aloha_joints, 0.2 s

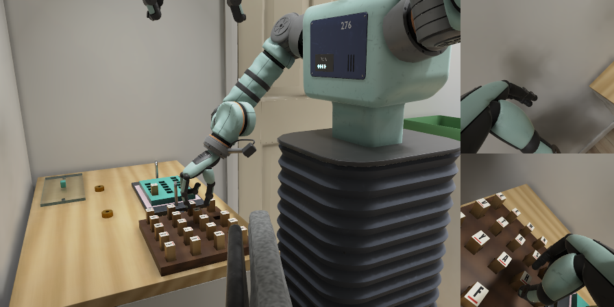R joints 36 23 -58 111 42 -114 109, 410 -35 46, 0 0 -100, 100 -4 0, 16, tips 12 19 105, 12 60 106, 6 36 62. L joints 89 82 -59 110 109 -95 80, 499 267 401, 0 0 -100, -100 0 0, 81, tips 13 10 103, 18 -89 104, 3 -90 105. Torso joints 308. Base. Camera 638 671 350, -39 -89 -25, -92 40 -1
[1.562, 1.428, -1.036, 1.925, 1.911, -1.653, 1.397, 1.00, 0.013, 0.010, 0.103, 0.018, -0.089, 0.104, 0.003, -0.090, 0.105, 0.635, 0.397, -1.009, 1.931, 0.740, -1.992, 1.907, 0.20, 0.012, 0.019, 0.105, 0.012, 0.060, 0.106, 0.006, 0.036, 0.062, 0.308, 0.000, 0.000, 0.000]

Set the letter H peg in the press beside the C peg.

[1.562, 1.428, -1.036, 1.924, 1.911, -1.653, 1.397, 1.00, 0.013, 0.010, 0.103, 0.018, -0.089, 0.104, 0.003, -0.090, 0.105, 0.646, 0.410, -1.040, 1.910, 0.723, -1.948, 1.916, 0.12, 0.012, 0.025, 0.105, 0.012, 0.053, 0.106, 0.006, 0.036, 0.062, 0.308, 0.000, 0.000, 0.000]
